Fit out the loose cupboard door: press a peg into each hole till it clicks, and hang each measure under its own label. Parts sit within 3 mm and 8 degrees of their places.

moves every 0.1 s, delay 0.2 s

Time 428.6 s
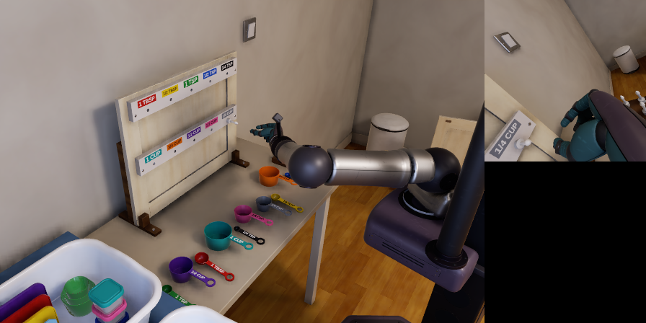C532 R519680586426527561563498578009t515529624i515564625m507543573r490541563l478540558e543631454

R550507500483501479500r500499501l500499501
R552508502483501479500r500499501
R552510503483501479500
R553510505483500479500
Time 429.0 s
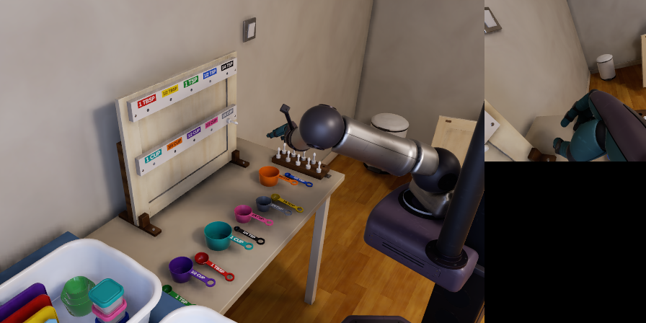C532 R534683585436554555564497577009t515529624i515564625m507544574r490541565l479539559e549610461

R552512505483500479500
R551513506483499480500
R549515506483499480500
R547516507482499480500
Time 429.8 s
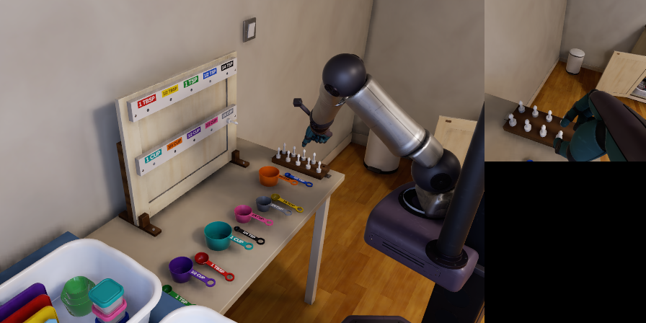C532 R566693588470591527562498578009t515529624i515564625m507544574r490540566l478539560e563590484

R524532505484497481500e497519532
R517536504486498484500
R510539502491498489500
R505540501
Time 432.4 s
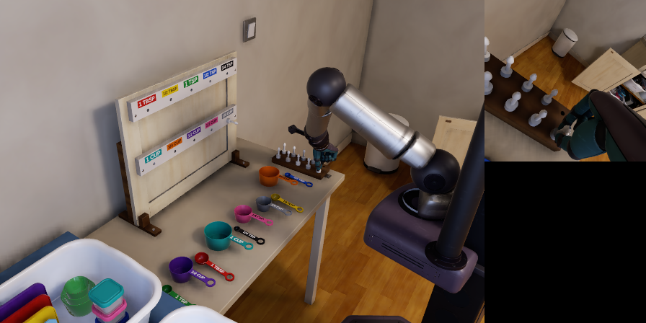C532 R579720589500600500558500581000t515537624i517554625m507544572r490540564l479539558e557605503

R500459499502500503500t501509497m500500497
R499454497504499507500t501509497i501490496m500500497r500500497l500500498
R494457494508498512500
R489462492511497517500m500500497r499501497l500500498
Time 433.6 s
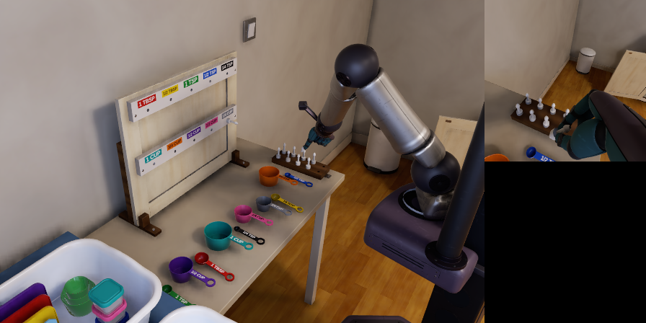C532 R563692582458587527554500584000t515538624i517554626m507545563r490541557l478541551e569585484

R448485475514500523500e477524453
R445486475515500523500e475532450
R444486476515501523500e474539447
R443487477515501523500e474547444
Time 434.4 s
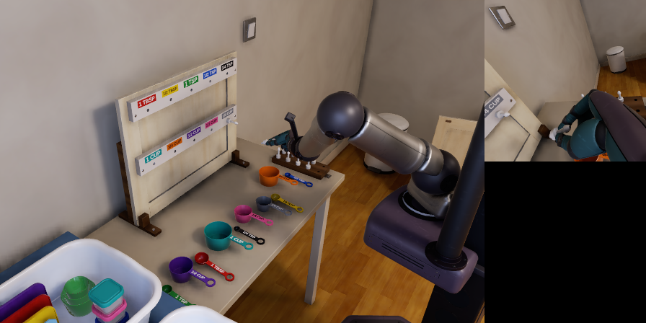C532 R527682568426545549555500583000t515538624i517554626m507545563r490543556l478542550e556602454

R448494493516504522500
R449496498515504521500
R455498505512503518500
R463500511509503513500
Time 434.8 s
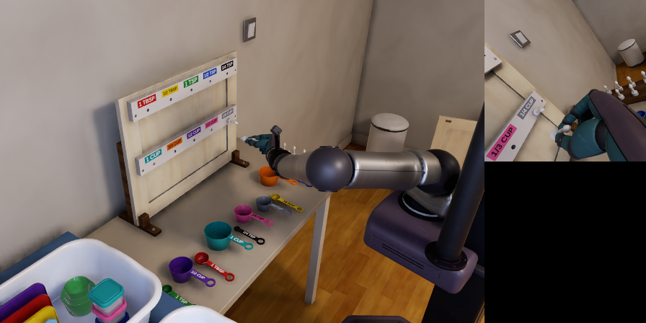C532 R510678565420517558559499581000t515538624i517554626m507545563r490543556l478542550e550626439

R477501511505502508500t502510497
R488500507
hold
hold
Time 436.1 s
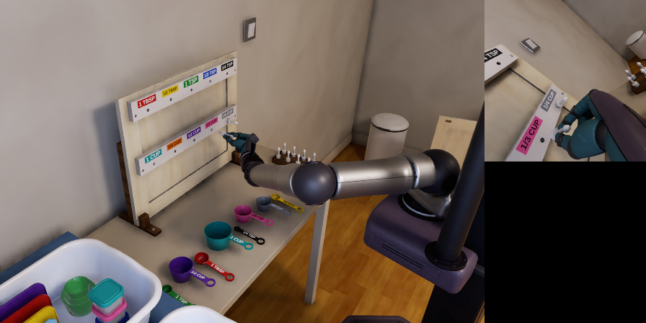C532 R492678572421500562562500579000t515538624i517554626m507545563r490543556l478542550e544640446

R487499510
R490499508
R491499507
R492499507
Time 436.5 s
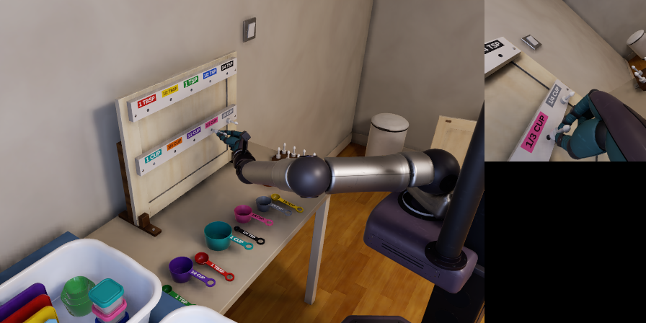C532 R486678576422500562562500578000t515538624i517554626m507545563r490543556l478542550e542640452

R492499507
R492499507
R492499507
R490499508
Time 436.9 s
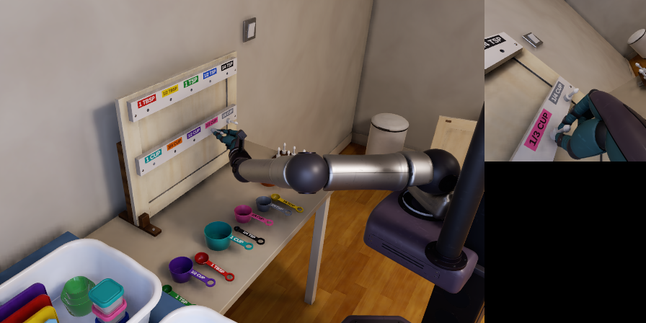C532 R484678578422500562562500578000t515538624i517554625m507545563r490543556l478542550e542639455

R489499509t503509497
Rt501509497
R492499507
R496499504
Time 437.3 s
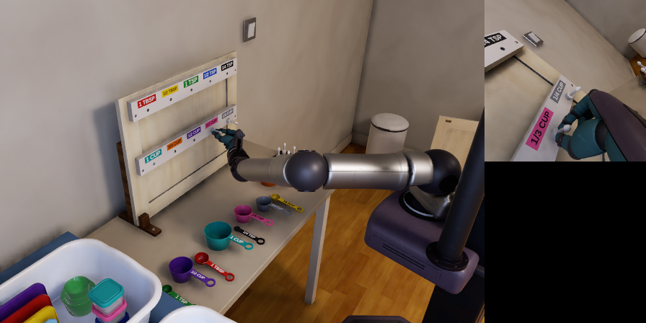C532 R483678578422500562562500578000t515538624i517554625m507545563r490543556l478542550e541639457

R499499502
R502499500
R503499499e501501495
R503499499e501502495
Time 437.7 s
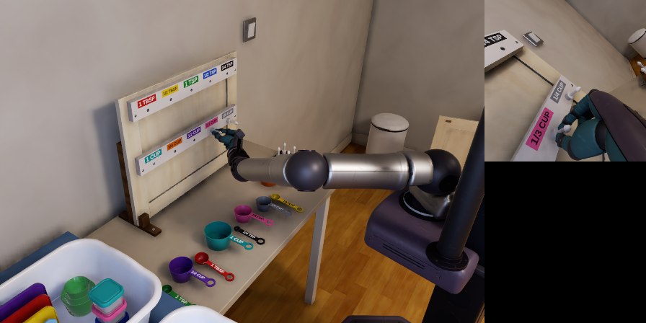C532 R483678578422500562562500578000t515538624i517554625m507545563r490543556l478542550e541639457

hold
hold
hold
hold
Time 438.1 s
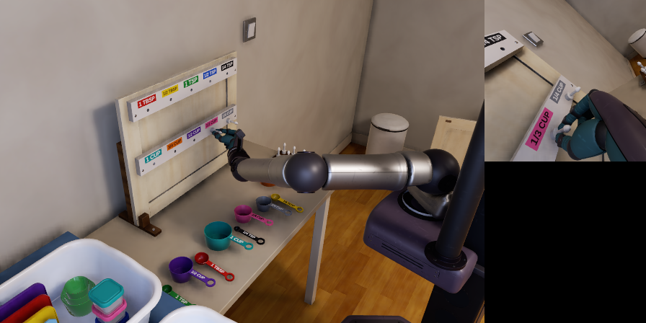C532 R483678578422500562562500578000t515537624i517554625m507545563r490543556l478542550e541640456

hold
R503499499
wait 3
R503499498t501505499i501495499
R504499498t500500499i500499500
R506499497t500498500i500502500
R509499495t500496500i499504499
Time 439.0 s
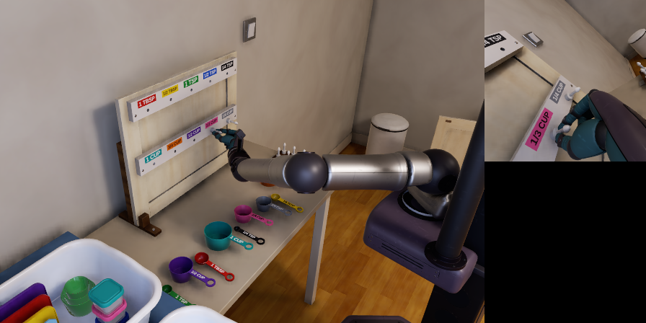C532 R483678578422500562562500578000t515537624i517555626m507545563r490543556l478542550e542640456

R518499488t500492500i499509499m500500502r500499502l500499501
R529499481499500499500m500501504r500497503l501498505
R538498478496500494500t500497500i499506500m500499505r500499505l500499504e511491467
R543498480492500489500m499498507r500499503l501498504e514481466
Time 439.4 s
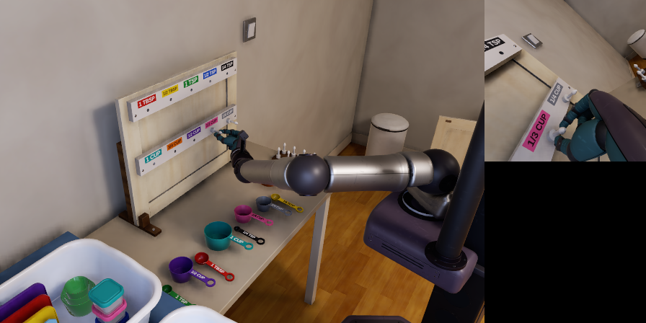C532 R486678576422500562562500578006t515531624i516560625m507545564r490542557l478541551e542640453

R544498488488500484500r500500502l501499504e514473474
R544499496486499481500m500500505r500500502l501499504e512467486
R544501503485499479500m500500502r500500502
R546502509485500478500m500500502r500500502
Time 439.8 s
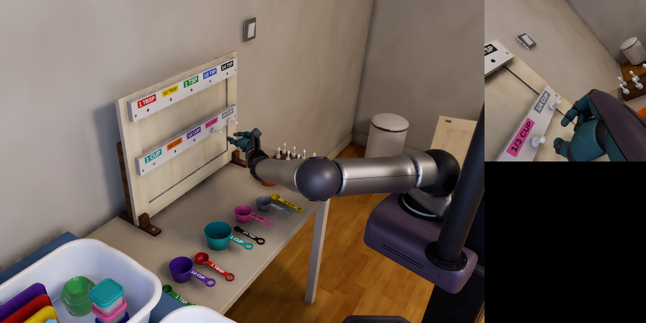C532 R499678570422515561562499578009t515530624i515565625m506543571r490541561l479539557e546635443

R550504513484500478500r500500502l500500501
R553504518484500478500r500500502
R555505522484500478500r500500502
R557506525484500478500
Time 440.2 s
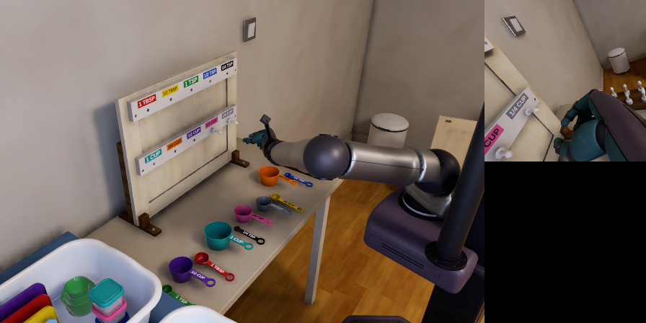C532 R513680572429542556561498579009t515530624i515565625m506543574r490541564l479539559e549622444

R558508527484500478500r500499501
R560509529484499479500
R561510532484499479500
R561512534484500479500
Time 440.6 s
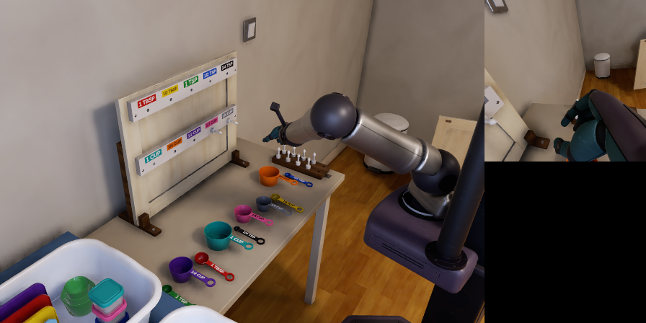C532 R530684580442567547560497580009t515530624i515565625m506543574r490540566l479539559e553605458

R561514534484500478500
R560516534484500478500
R558517534484500479500
R555520533484500479500
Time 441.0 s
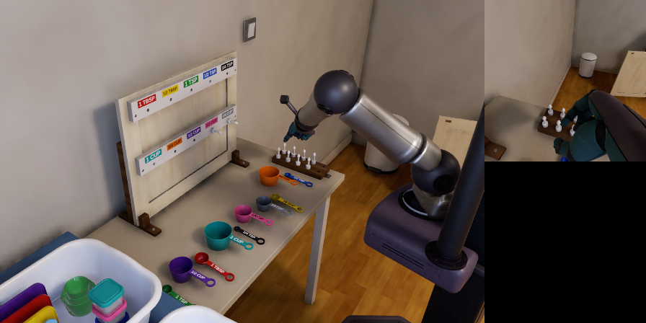C532 R547688588457583535559497580009t515530624i515565625m506543574r490540566l479539559e557597474

R550523530483500479500
R545526527483500479500
R537532523484500480500
R529538518485500482500
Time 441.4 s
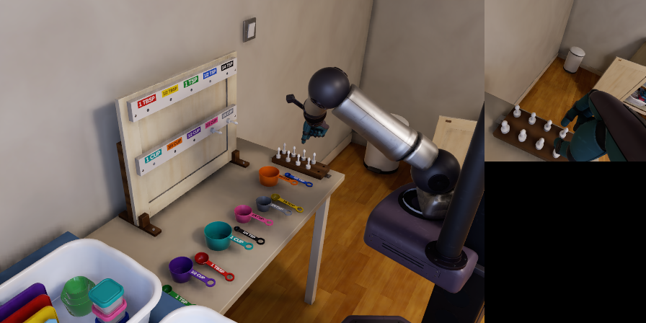C532 R567696599480597516558498581009t515530624i515565625m506543574r490540566l479539559e556601489

R518541512489500487500
R510542506
R504541502
R502539500
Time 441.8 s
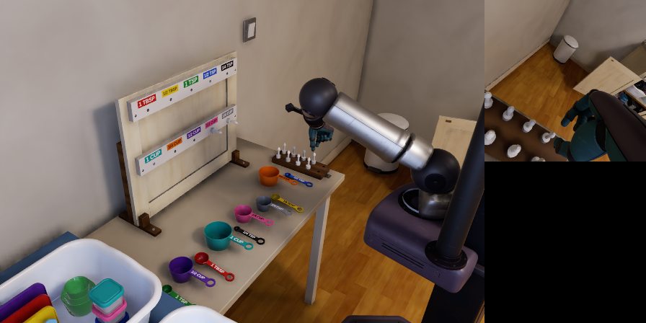C532 R576707604498600501558500581009t515530624i515565625m506543574r490540566l479539559e553612501

R501528500
R501516500
hold
hold
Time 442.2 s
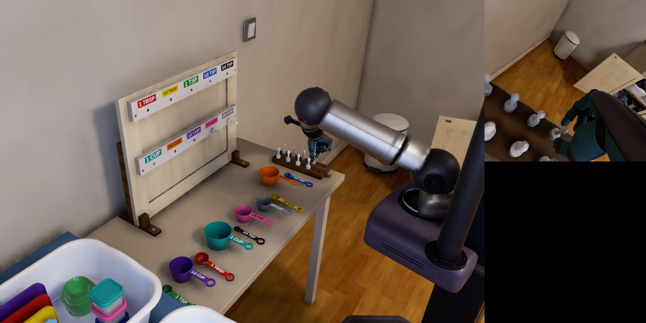C532 R577719604500600500558500581009t515530624i515565625m506543574r490540566l479539559e551620506

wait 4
R500500500
hold
hold
hold
Rt500504500i500496500
hold
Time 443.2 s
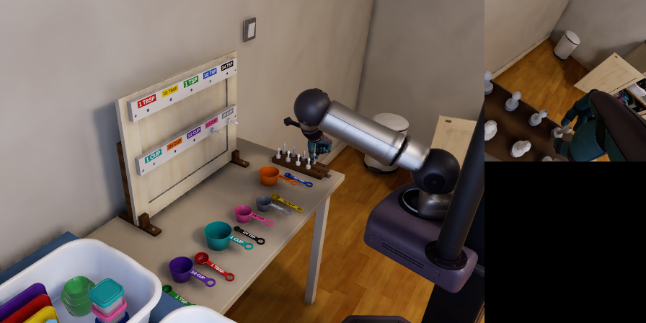C532 R577720605500600500558500581009t515530624i515565625m506543574r490540566l479539559e551621506

Ri500496500
Rt500503500i500496500
Rt500503500i500496500
Rt500503500i500496500
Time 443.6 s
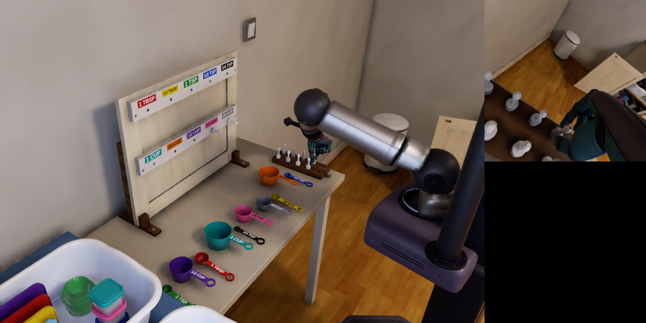C532 R577720605500600500558500581003t515534624i516561625m506543574r490540566l479539559e551621506

Rt500503500i500496500
Rt500504500i500495500
Rt500502500i500495500
Rt501501500i501495500
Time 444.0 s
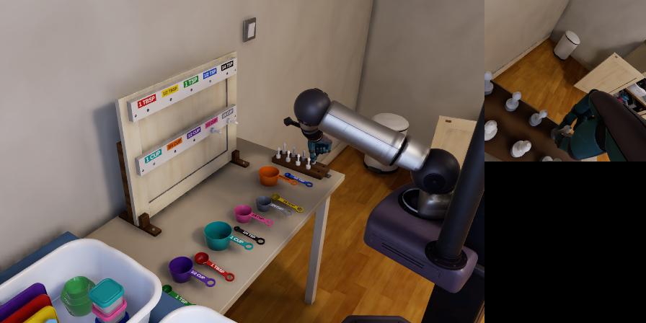C532 R577720605500600500558500581000t515536624i516557626m506543574r490540566l479539559e551621506

Rt501505498i501494497
Rt501510497i502491496m500500497r500500497l501500498
R500498500t501512496
R500486500i502491497m500500497r500500497l501500497
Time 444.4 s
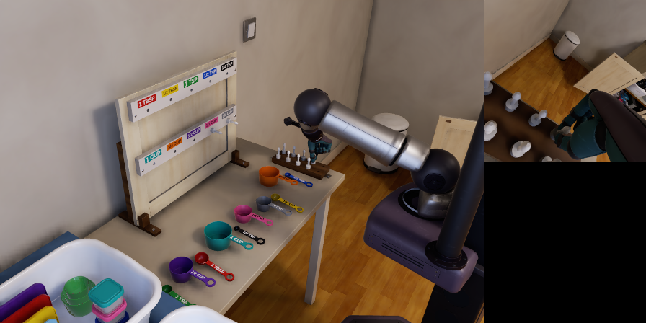C532 R577720605500600500558500581000t515536625i516554626m506543574r490540566l479539559e551621506

R500472500m500500497r500500497l501500497
R500460499502500502500i501490496m500500497r500500497
R499455496504500505500m500500497r500500497l500500498
R494458491507499511500m500500497r500500497l500500498
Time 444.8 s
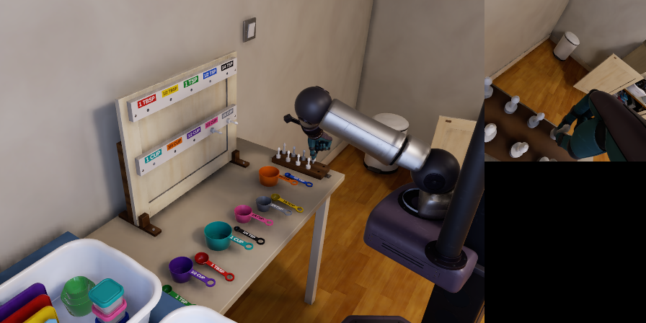C532 R576715605500600500558500581000t515538624i517555626m506543569r491540561l480539556e551619505

R488463486510499515500
R481469480512499519500m500500497r500501498l500501498
R474474476514499520500
R468477471514500521500
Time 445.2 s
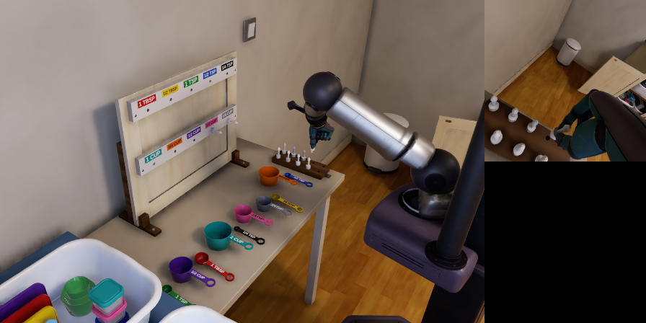C532 R573702602488599508558500582000t515538624i516554625m506544566r491540558l479539553e555607500

R463479467514500521500m500501498r499501499l500501499
R458480462514500522500
R454481459514500522500
R450483456514500521500r500501499l500501499
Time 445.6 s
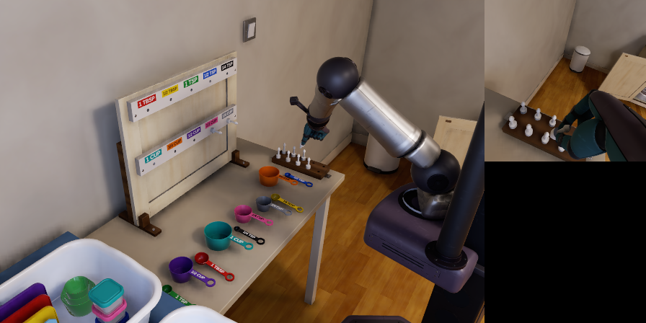C532 R562695594467592523557500582000t515538624i516554625m506544564r490541557l479540552e561595490

R448484454514500520500
R447485454514500520500
R446486454513501520500r500502499
R446488454513501519500
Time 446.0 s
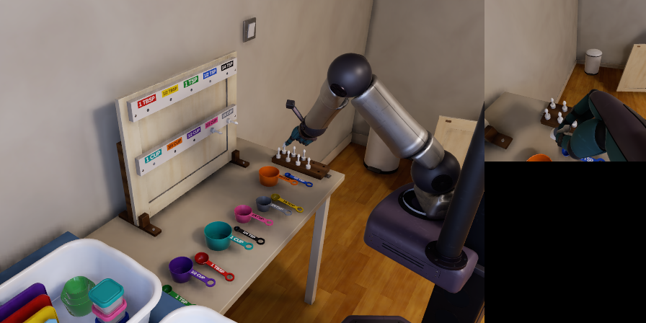C532 R545689581448577536557500582000t515538624i516554625m506545563r490542556l478542551e564589478

R445489454513501519500
R445489455513501519500
R444490456513501519500
R443490457514501520500
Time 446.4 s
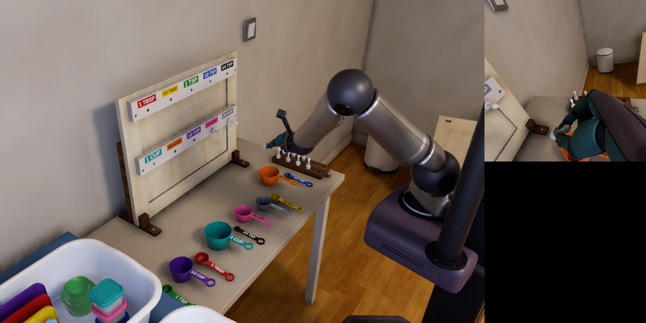C532 R527685567434559547558500582000t515538624i516554625m506545563r490543555l478542551e562592462

R443492458514501520500
R444493462515501521500
R445494467515501521500
R447495476515502521500e482545483
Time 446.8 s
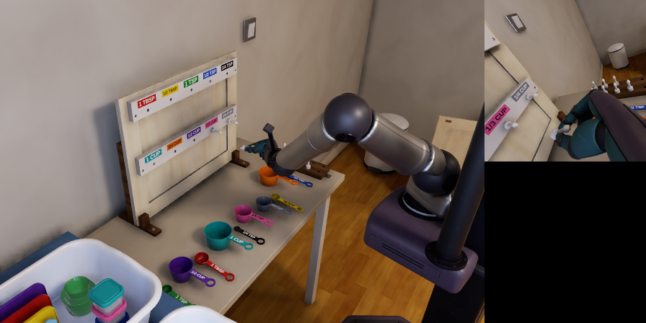C532 R509681554425536555559500581000t515538624i516554625m506545563r490543555l478542551e558601449

R450496484515502520500
R456498495512502516500
R464499504509501511500
R477500507
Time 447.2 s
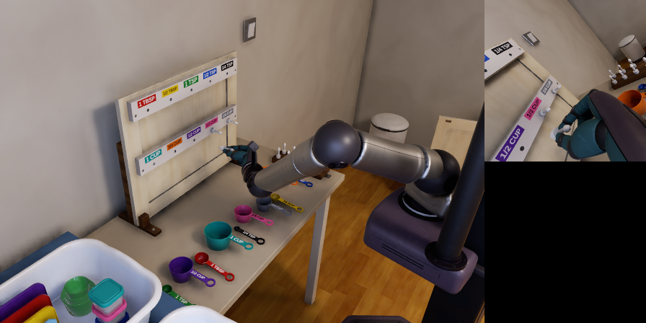C532 R491678547421510560560500580000t515538624i516554625m506545563r490543555l478542551e553614443

hold
hold
hold
hold
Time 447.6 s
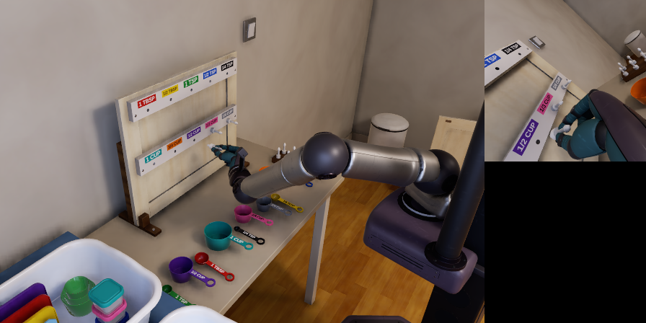C532 R484678549421501561561500579000t515538624i516554625m506545563r490543555l478542551e549622445

R501499500500500501500
hold
R498499502
R493499506t503510497
R487499511
R482500514501500501500
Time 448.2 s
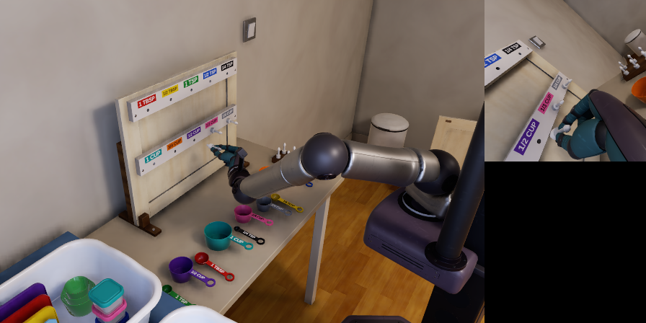C532 R483678549421500561561500579000t515538624i516554625m506545563r490543555l478542551e549622445

R480500515
R480499515
R483499513
R486499511
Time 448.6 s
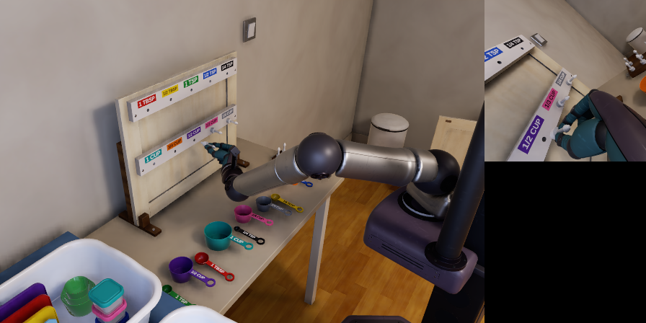C532 R477678553421499561561500579000t516538624i516554625m506545563r490543555l478542551e546625450

R489499509e495508509
R490499508
R491499507
R492499507
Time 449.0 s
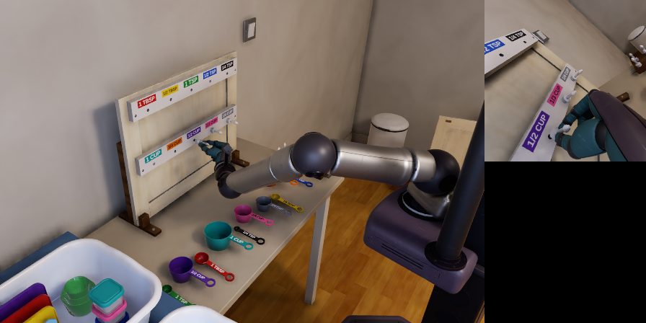C532 R472678557421499561561500579000t516538624i516554625m506545563r490543555l478542551e544627454

R492499506
R491498507
R490498507
R488498509
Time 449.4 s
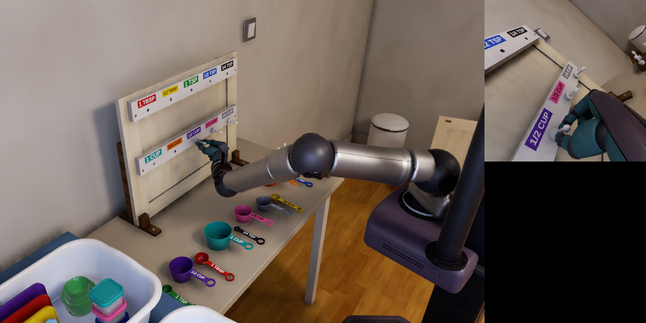C532 R470678558421499561561500579000t515538624i516554625m506545563r490543555l478542551e543629456

R488498509t501509497
hold
R493498506
R497498503
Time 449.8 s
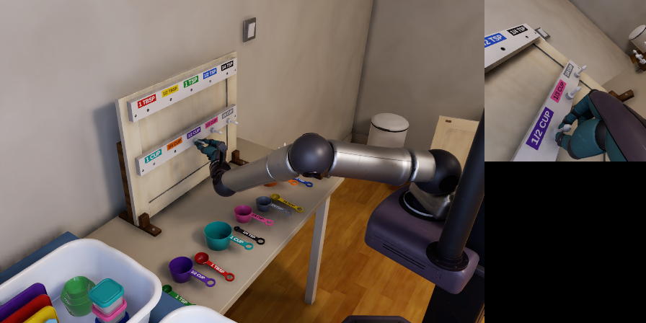C532 R469678559421499561561500579000t515539624i516555625m506545563r490543555l478542551e543629458

R500498501
R502498499
R503498499
hold
